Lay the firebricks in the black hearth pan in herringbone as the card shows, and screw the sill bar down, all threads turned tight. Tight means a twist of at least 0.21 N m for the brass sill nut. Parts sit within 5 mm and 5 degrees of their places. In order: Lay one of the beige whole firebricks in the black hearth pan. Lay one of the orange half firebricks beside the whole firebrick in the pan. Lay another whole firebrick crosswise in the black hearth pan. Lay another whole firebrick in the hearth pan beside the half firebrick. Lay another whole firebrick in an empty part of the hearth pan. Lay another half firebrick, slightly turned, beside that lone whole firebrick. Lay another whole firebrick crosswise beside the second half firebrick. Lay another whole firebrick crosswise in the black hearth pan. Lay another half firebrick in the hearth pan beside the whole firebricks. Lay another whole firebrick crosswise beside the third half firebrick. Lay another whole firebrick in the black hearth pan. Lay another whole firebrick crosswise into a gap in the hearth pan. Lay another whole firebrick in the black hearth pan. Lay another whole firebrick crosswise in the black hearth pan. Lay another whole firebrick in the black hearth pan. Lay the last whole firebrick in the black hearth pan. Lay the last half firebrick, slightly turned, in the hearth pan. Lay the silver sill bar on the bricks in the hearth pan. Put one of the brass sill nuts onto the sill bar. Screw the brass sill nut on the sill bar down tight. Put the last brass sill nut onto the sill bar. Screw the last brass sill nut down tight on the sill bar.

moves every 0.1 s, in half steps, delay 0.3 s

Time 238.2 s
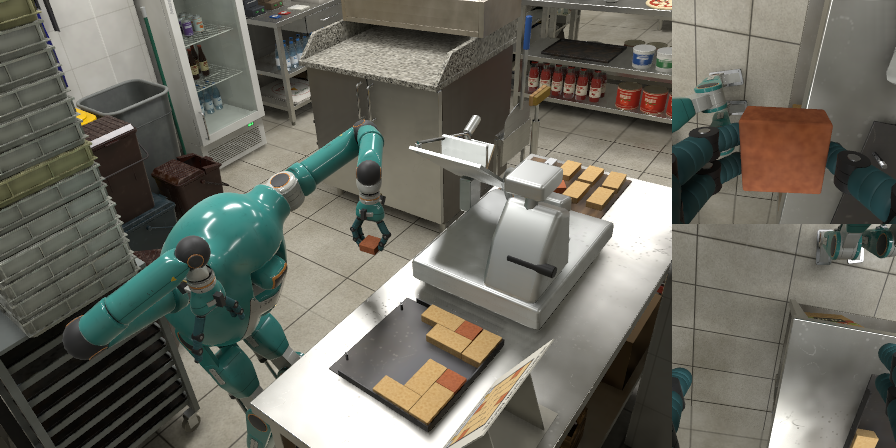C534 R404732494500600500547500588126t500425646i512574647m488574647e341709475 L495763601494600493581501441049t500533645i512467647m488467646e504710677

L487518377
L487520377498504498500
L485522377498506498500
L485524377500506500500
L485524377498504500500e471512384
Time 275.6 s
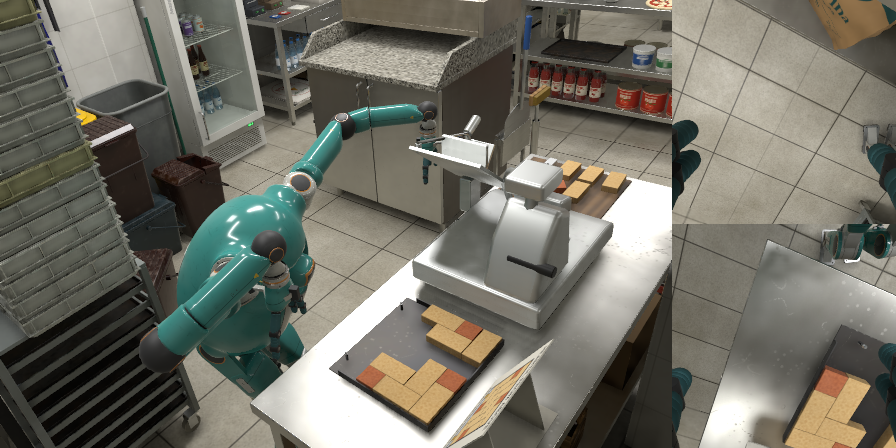C534 R445732494500600500530500595126t500425646i512574647m488574647e386709464 L557772727500600500468500405119t500569646i512433646m488432646e483714719

B505530484
B506532483
B506533482
B506534481
B506536480
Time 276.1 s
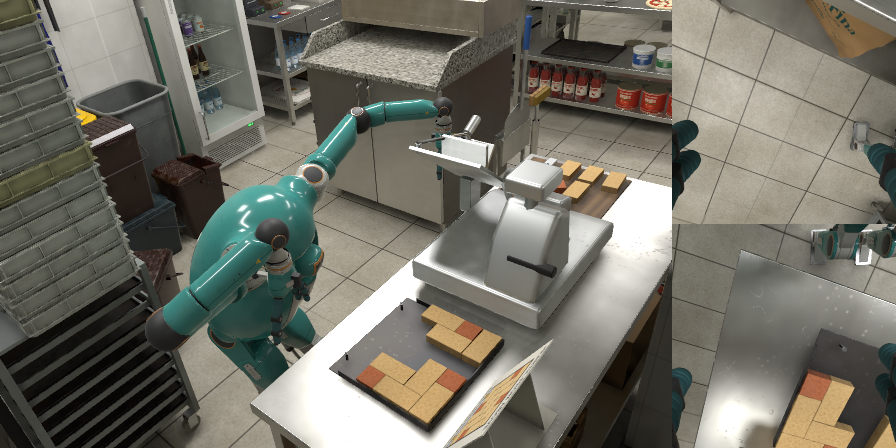C534 R446732506500600501536500593126t500425646i512574647m488574647e386709480 L572772732500600500462500408119t500569646i512433646m488432646e497714728

B506537480
B506537480
B506538480
B507538479
B507539479
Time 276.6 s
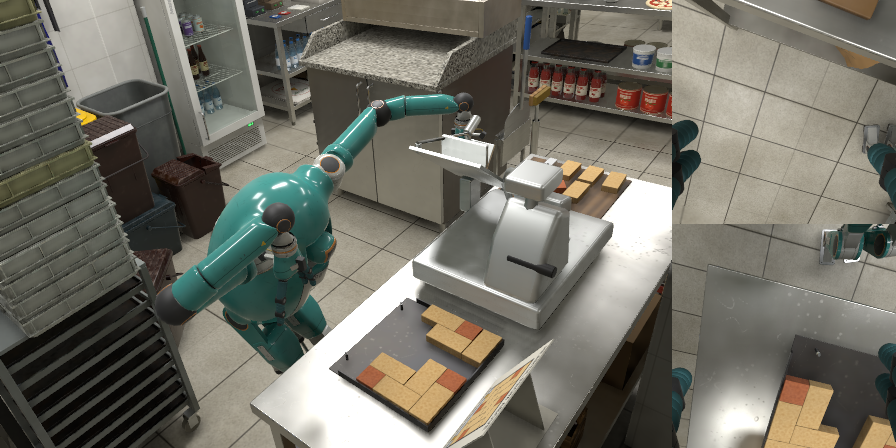C534 R448732522500600500543500590126t500425646i512574647m488574647e386709500 L591772737500600500455500411119t500569646i512433646m488432646e516714739

B507539479
B507539478
B507539478
B507539479
B506539479
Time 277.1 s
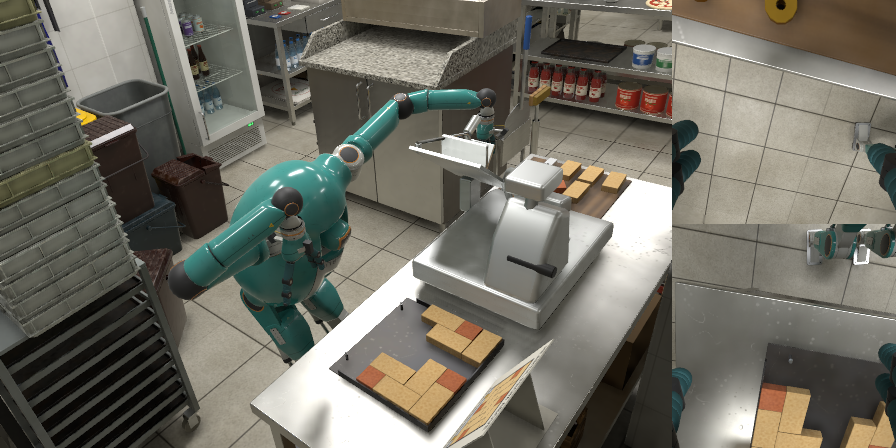C534 R452732538500600500550500587126t500425646i512574647m488574647e389709521 L612772741500600500448500415119t500569646i512433646m488432646e538714749

B506539479
B507538480
B507537480
B506536480
B506534481
